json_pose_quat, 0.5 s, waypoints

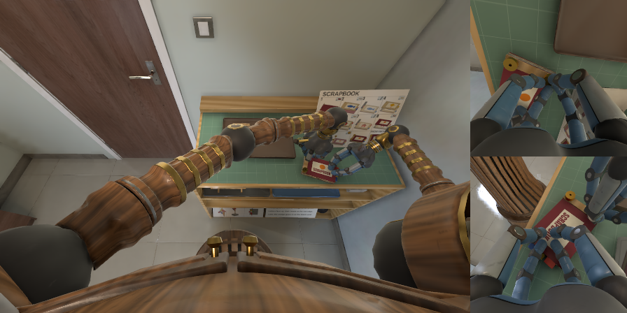R 473 -496 44, -26 72 -65, 82 -19 -54, 17, tips 0 -18 179, 18 -1 179, 0 19 179, -18 0 179. L 557 -392 44, 1 0 -100, 64 77 1, 5, tips 0 12 175, 12 -11 176, -12 -12 175, -14 10 176. Base. Camera 99 -5 849, 50 -1 -87, -3 -100 0
{"right": {"position": [0.473, -0.496, 0.044], "rotation": [0.410, -0.766, -0.487, -0.092], "gripper": 0.017, "thumb": [0.000, -0.018, 0.179], "index": [0.018, -0.001, 0.179], "middle": [0.000, 0.019, 0.179], "ring": [-0.018, 0.000, 0.179]}, "left": {"position": [0.557, -0.392, 0.044], "rotation": [0.003, 0.341, 0.940, 0.002], "gripper": 0.005, "thumb": [0.000, 0.012, 0.175], "index": [0.012, -0.011, 0.176], "middle": [-0.012, -0.012, 0.175], "ring": [-0.014, 0.010, 0.176]}, "base": [0.000, 0.000, 0.000]}

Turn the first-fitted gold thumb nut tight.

{"right": {"position": [0.473, -0.494, 0.046], "rotation": [0.411, -0.766, -0.486, -0.093], "gripper": 0.077, "thumb": [0.000, -0.042, 0.179], "index": [0.042, 0.000, 0.178], "middle": [-0.004, 0.060, 0.179], "ring": [-0.072, 0.008, 0.180]}, "left": {"position": [0.557, -0.392, 0.052], "rotation": [0.000, 0.277, 0.961, 0.002], "gripper": 0.062, "thumb": [0.000, 0.042, 0.179], "index": [0.044, -0.005, 0.178], "middle": [-0.002, -0.044, 0.178], "ring": [-0.045, 0.005, 0.179]}}
